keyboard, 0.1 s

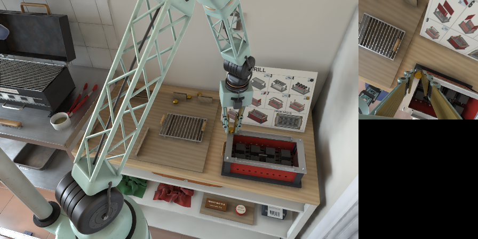R 189 910 807, 0 100 -1, 100 0 3, 26. Base. Camera 1054, -4 72 69, 100 5 0

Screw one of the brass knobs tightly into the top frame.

> s1 e9 x26
